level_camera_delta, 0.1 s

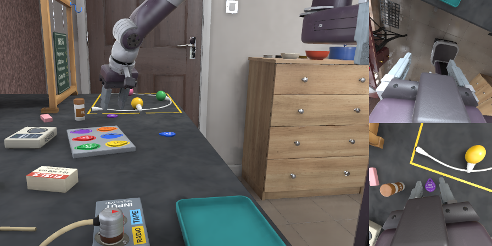R -211 170 891, -29 89 35, 78 1 62, 44. L 249 4 345, 0 100 0, -31 0 95, 94. Camera 207, 1 24 97, 100 -2 0

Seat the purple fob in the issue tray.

R498501499 L500500500
